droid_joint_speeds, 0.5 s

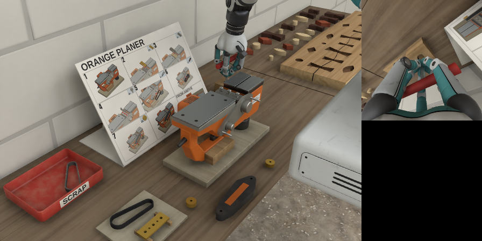R joints 35 71 57 5 47 -36, 658 -397 92, 12 0 -99, 99 -4 12, 3, tips 0 -9 145, 9 -4 148, 6 8 146, -6 7 146, -9 -4 147. Torso joints 811. Base. Camera -1 673 698, 53 -65 -54, -78 -63 0

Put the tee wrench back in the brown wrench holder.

[0.00, 0.00, 0.00, 0.00, 0.00, 0.00, 0.96, 0.000, -0.053, 0.039, 0.048, -0.018, 0.032, 0.048, 0.062, 0.065, -0.048, 0.058, 0.063, -0.046, -0.013, 0.031, 0.000, 0.000, 0.000, 0.000]
